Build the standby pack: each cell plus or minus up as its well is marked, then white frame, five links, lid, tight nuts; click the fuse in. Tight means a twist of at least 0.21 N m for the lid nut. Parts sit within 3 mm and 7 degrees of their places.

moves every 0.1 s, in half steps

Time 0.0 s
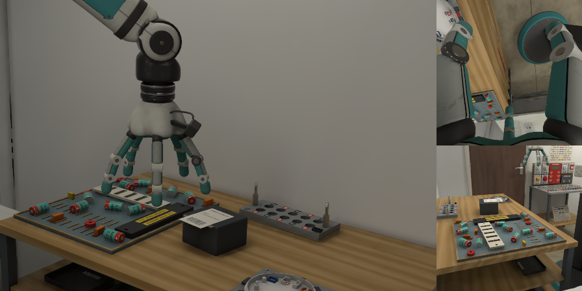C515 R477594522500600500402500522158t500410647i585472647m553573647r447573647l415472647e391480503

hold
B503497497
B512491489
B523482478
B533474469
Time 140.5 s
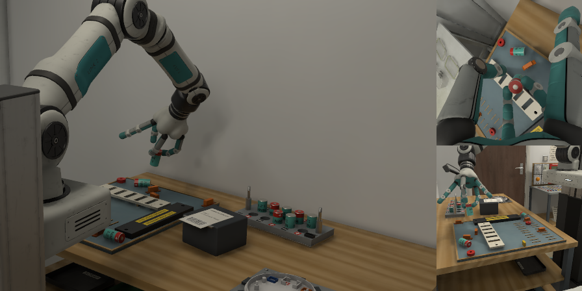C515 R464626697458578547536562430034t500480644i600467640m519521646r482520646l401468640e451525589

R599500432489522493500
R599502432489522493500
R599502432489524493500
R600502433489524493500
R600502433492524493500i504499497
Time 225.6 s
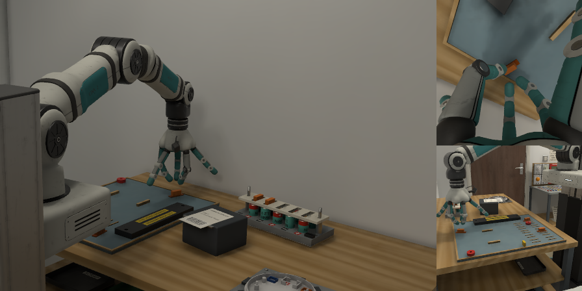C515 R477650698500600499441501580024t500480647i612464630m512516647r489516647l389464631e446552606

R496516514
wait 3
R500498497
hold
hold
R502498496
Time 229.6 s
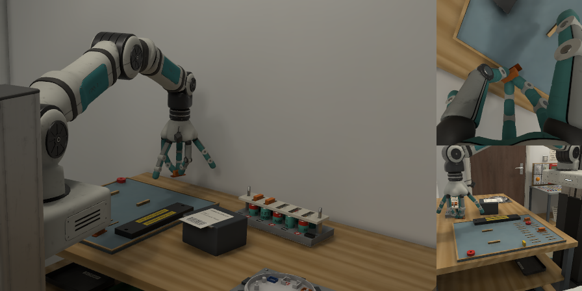C515 R479640696500600499439500579011t500487647i597468641m508511646r492511647l400467640e447547604

R569466413501494502500
R570480409500492500500
R573488409499492498500
R577490414499494498500
R583494419497494500500
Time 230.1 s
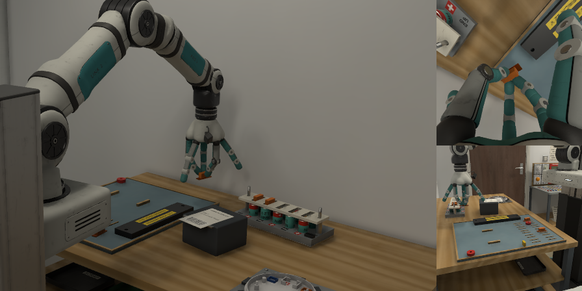C515 R499635672500600500434500575011t500487647i597468641m508511646r492511647l400467640e455529591

R590496426496492501500
R596500437494492499500
R600504446493494498500
R605506452492494496500
R606508457490492497500
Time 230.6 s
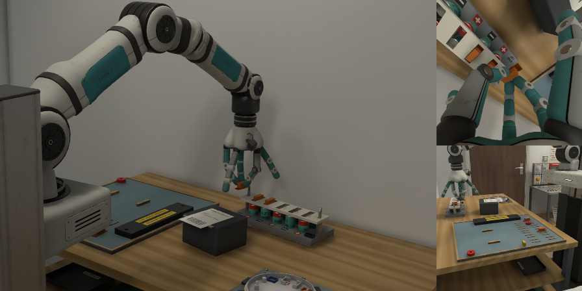C515 R526636656501600495429504570011t500487647i597468641m508511646r492511647l400467640e467533585

R604508461490492497500
R597510464492494496500
R572516471495496497500
R542520482496498498500
R517514492m500496499r500496499
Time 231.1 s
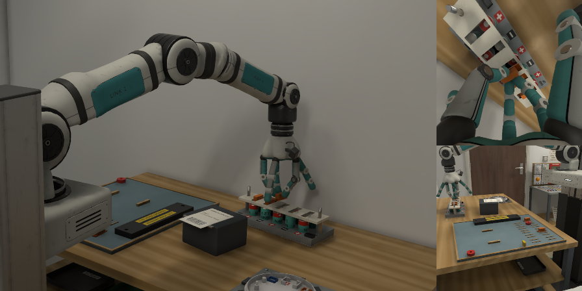C515 R548640647503599488426510566011t500487647i597468641m508511646r492511647l400467640e478548585

R505504496
hold
hold
hold
hold
R496498498
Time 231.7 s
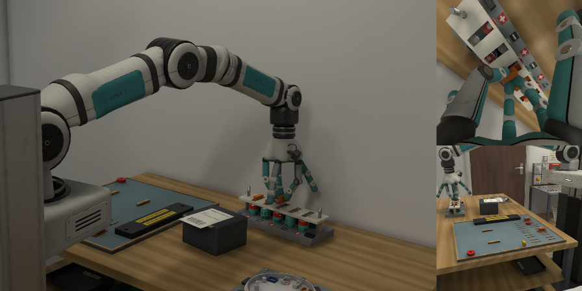C515 R549641647503599488426511566011t500486647i597468641m508511647r492511647l400467640e478549585

hold
R497496500
hold
hold
hold
R502506499504500505500
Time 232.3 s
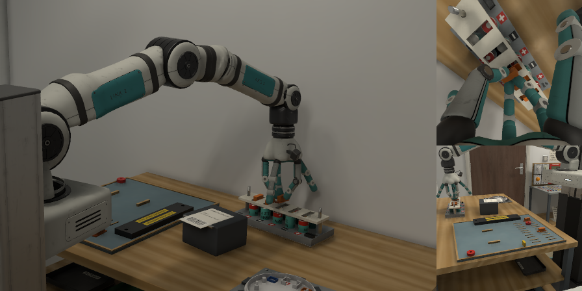C515 R549641647503599488426511566011t500486647i597468641m508511647r492511647l400467640e478549585

R503512498505500509500
R503512498503500508500
R502506499
R499504498
hold
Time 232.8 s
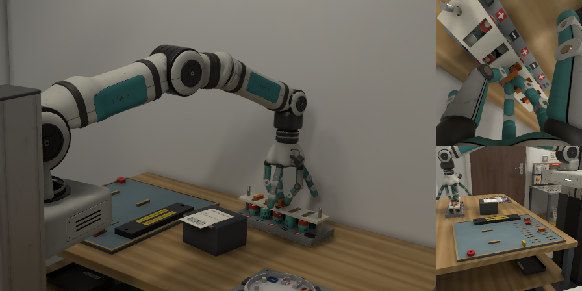C515 R549644648499600490425505566011t500486647i597468641m508511647r492511647l400467640e480553585

R497500500
R498500501
R499502498507500502500
R499502496512500503500
R499500493512500503500
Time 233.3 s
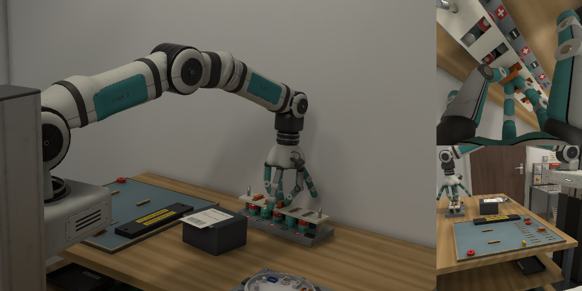C515 R550645648498600495425502566011t500486647i597468641m508511647r492511647l400467640e480551584

R499500493512500503500
R501500494510500503500
R499500496507500502500
hold
hold
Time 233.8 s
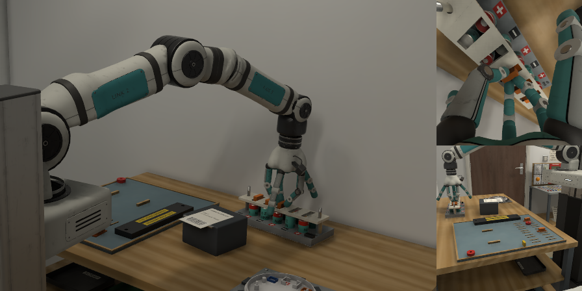C515 R549645647495600502425495566011t500486647i597468641m508511647r492511647l400467640e481548581

R499498498
hold
Rt500504498m500497499r500497499
Rt500501499m500499499r500499499
R499500498t500499500m500501500r500501500
Rr499501500
R498498497t500499500m501501500
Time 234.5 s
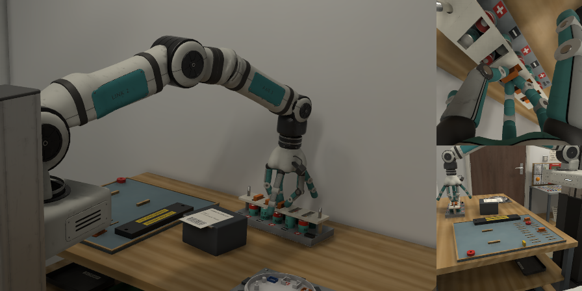C515 R550645647495600502425495566013t500486647i597468641m508512647r492512647l400467640e481548581

R498496497t500498500r499501500
R498492497t500496500m503502500r498502500
R486470496t500494500i505498497m503504500r497504500l496499497
R468452492500498500500t500496500i510497493l492497494
R439460487500496497500i511496491l491497493
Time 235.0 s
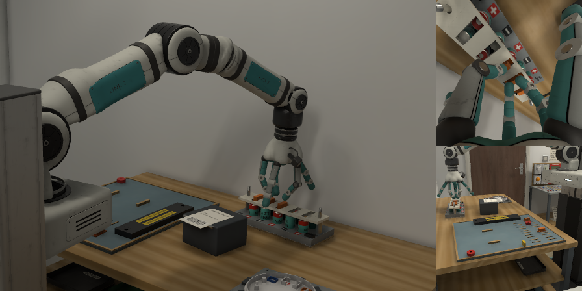C515 R545639646496600502425495565023t500480647i604466637m511515647r489515647l395466636e479541580

R411480481499494498500i510497492l492497493
R396490478499492498500i507498494l495498495
R392496476498494497500l496499496
R388498474498494497500
R387498477499492498500
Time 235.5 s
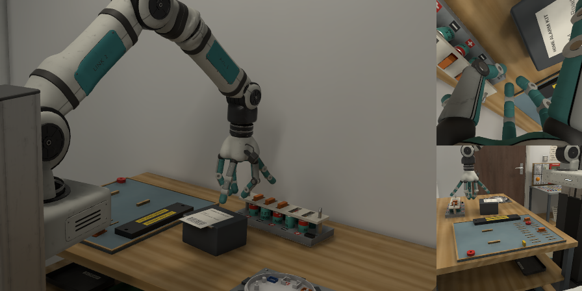C515 R516638640499600501420498561024t500480647i612464630m512516647r488516647l391465633e463519576

R389500476499492498500
R390502474499494498500
R390504474498494501500
R390508474498494501500
R392514476500494500500
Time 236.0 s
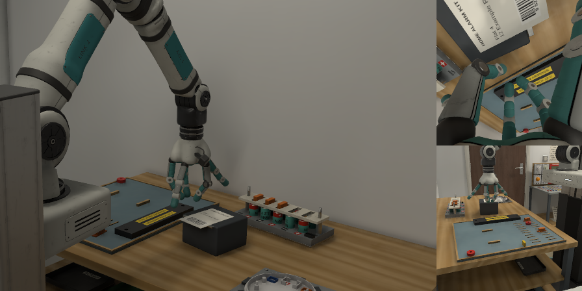C515 R486640634500600500417500556024t500480647i612464630m512516647r488516647l391465632e448507571

R392516476500494500500
R392520476498494501500
R393522475498492501500
R395522476501492502500
R395522476501494502500
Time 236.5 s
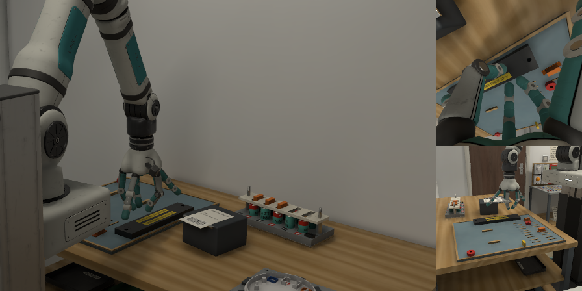C515 R456646628501600501413500550024t500480647i612464630m512516647r488516647l391465632e436502570

R396522475500494503500
R400522474500494503500
R417518479501494502500
R436512484
R464506490
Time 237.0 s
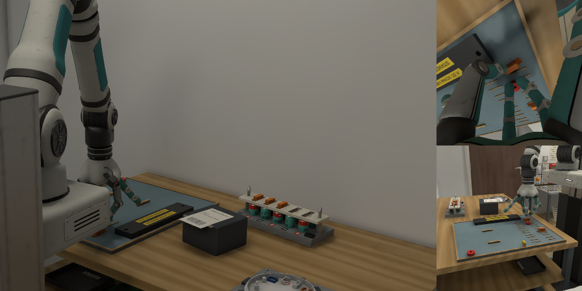C515 R433651623501600501411500546024t500480647i612464630m512516647r488516647l391465632e426501571

R489502496
R500500497
hold
hold
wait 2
R503498498
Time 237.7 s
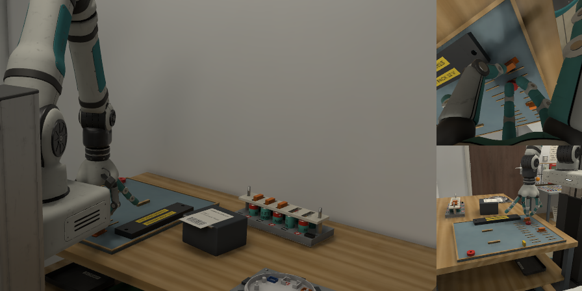C515 R432651623500600501411500546024t500480647i612464630m512516647r488516647l391465632e425501571

hold
R502498496
hold
hold
R502512499499496498500
R502526499497494500500
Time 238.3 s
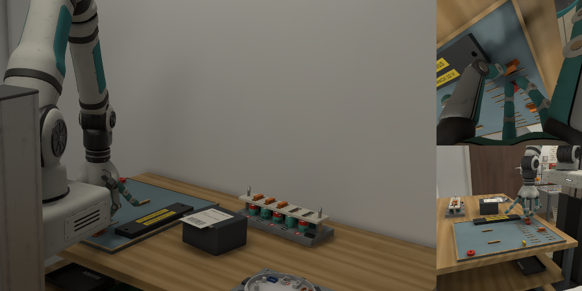C515 R433653623500600500410501545024t500480647i612464630m512516647r488516647l391465632e425501572

R502528499
R502520499500498500500
R502512496
R500506497
R500502497
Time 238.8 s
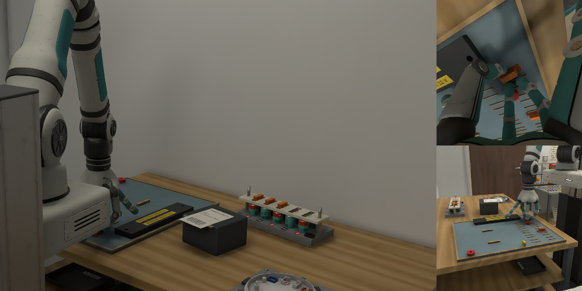C515 R433658623500600499410501543024t500480647i612464630m512516647r488516647l391465632e426504576

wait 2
Rt500504500m497497500r503496500
R500500497t500506500m496495500r504495500
hold
R502498499t500506499m496495499r504495499
Rt500502499m499498499r502497499
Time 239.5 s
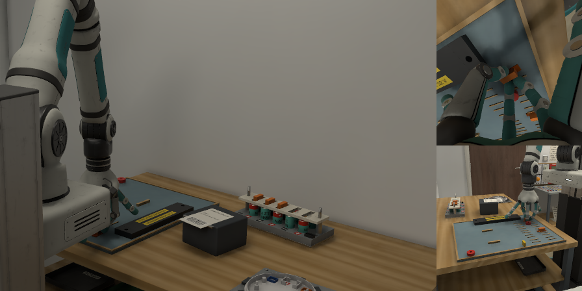C515 R433658623500600499410501543013t500485647i612464630m508512647r492512647l391465632e426505577

Rt500505497i497501503m497496497r503495497l499499499
R500496497i494502505l501500501
R500492497l503501502
R500486497t500505498i494502505m498497499l503501503
R500480497i494502505l503501502
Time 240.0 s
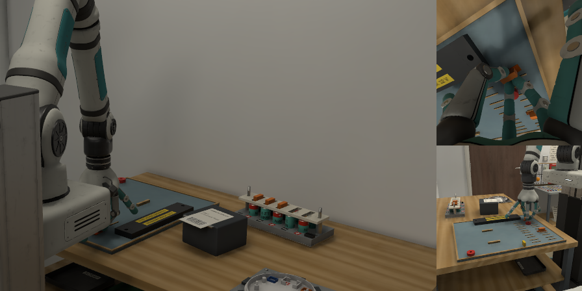C515 R433656623500600499410501543010t500486646i606466635m508511646r493510647l394465635e426504576

R500470497i494502504l505502504
R500464497
R500474497i496501502l504502503
Ri497501502
R502498499
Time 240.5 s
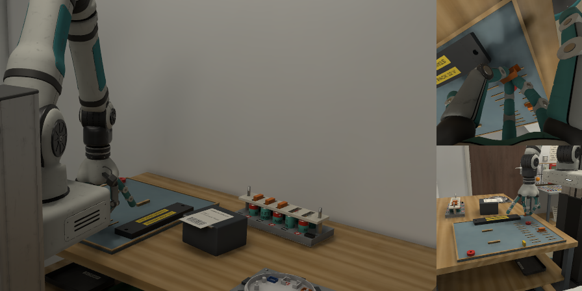C515 R433650622500600499410501543010t500486647i599468639m508511647r493510647l399468639e425501571

Rm498496498l502500501
R503492498
R506462498
R517434499l502501501
R554436503500504500500
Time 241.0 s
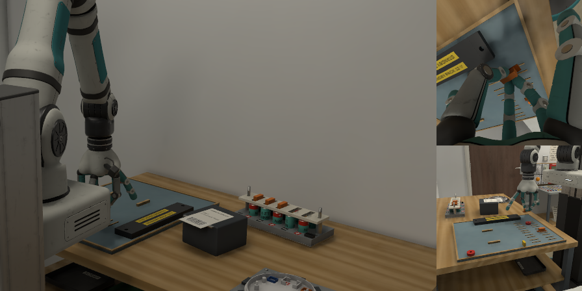C515 R435643623500600499410501543010t500486647i598468641m508511647r493510647l401468640e425497565

R593454511500506500500
R615474516500508500500
R620486517500508500500
R622492516502508499500
R621492514502508499500
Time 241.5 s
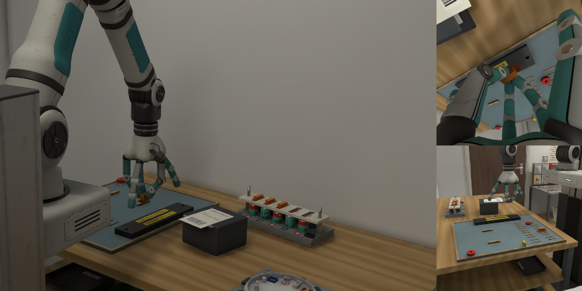C515 R464636627500600500413500550010t500486647i598468641m508511647r493510647l403469641e436498564

R621492514500508500500
R620494517499508498500
R620496517498508497500
R619498515498508497500
R619500515498508497500
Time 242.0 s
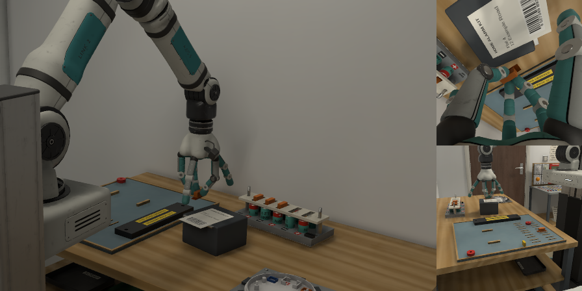C515 R497635632500600498417501556010t500486647i598468641m508511647r493510647l403469641e451507569

R621502514498508497500
R620504517495508497500
R620506517493508495500
R619506515493506495500
R616506515495506497500
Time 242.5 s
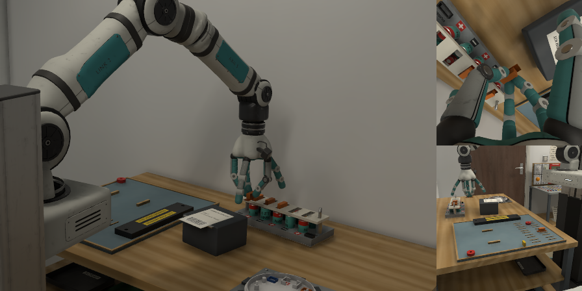C515 R531636637502600493421506562010t500486647i598468641m508511647r493510647l403469641e468524577

R606504515495508497500
R595504514495506497500m499496498r501497498
R578508512498504497500
R557518508498504497500
R534518504
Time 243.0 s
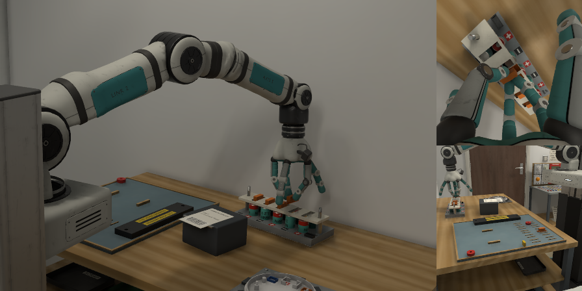C515 R555639640502599488425510565010t500486647i598468641m508510647r493511646l403469641e481548582

R513510500
hold
hold
hold
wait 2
R497498500
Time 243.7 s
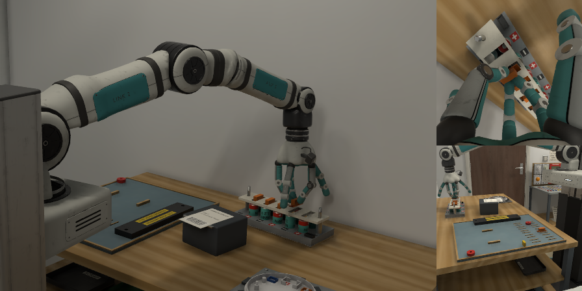C515 R557641641503599488425510565010t500486647i598468641m508510647r493511646l403469641e482551582

hold
R496498498
hold
hold
R500502497502502503500
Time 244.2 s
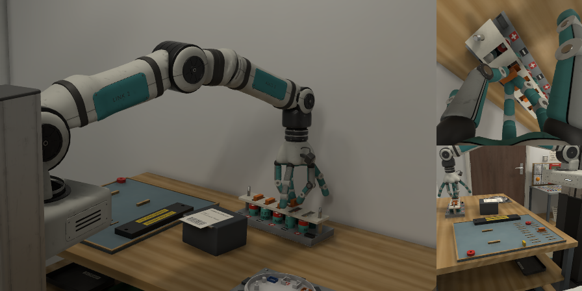C515 R556641641503599488425510565010t500486647i598468641m508510647r493511646l403469641e482551582

R500510497503504508500
R500512497
R499508498
R499502498
R499502498t500506497m498497498r500497499
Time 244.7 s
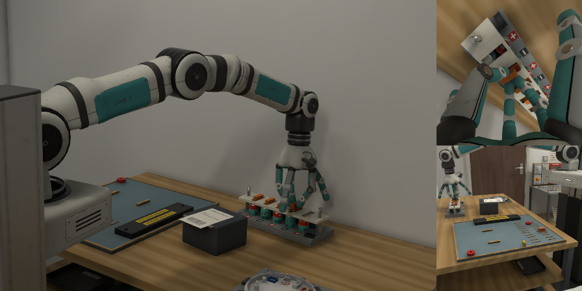C515 R557644641499599489426507567010t500486647i598468641m508510647r493511646l403469641e483554582

R497502500
hold
R499500498506500501500
R499500496511500504500
R499500493514500504500
